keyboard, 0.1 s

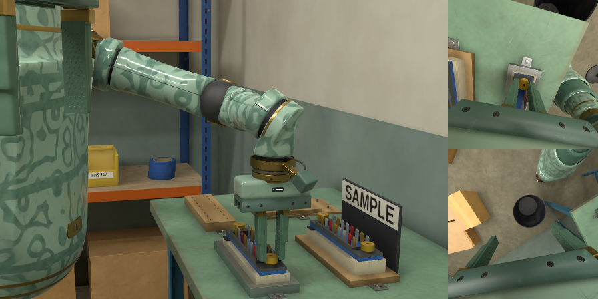R -130 46 418, 0 100 0, 14 0 99, 110. L 75 321 855, 0 100 0, -97 0 -25, 20. Base. Camera 384, 0 18 98, 100 -1 0

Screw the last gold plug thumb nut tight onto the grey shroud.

L> e7 z15
